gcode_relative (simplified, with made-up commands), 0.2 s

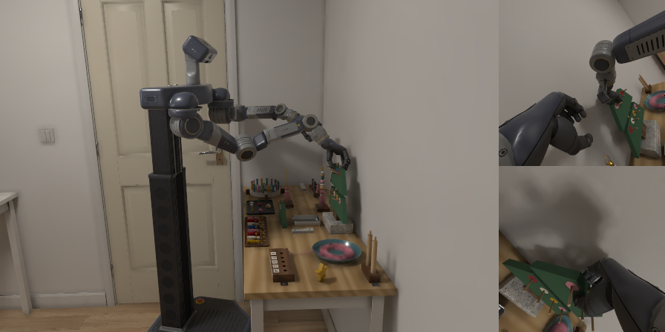R 644 66 254, 11 -42 -90, 95 32 -3, 15, tips 15 32 124, 21 62 125, 5 62 125, -13 61 122, -28 59 109. L 520 259 367, 47 -33 -82, -68 46 -57, 31, tips 15 -23 125, 21 -70 125, 4 -69 125, -13 -70 122, -27 -73 109. Base. Camera 667 -1543 664, -24 94 -24, 97 24 -2

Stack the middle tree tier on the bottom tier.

T1 G91 G1 X-0.3 Y-0.1 Z-5.8 A0.3 B0.4 C0.0 S0.3
T2 G91 G1 X0.0 Y0.0 Z0.0 A0.0 B0.0 C0.0 S31.7
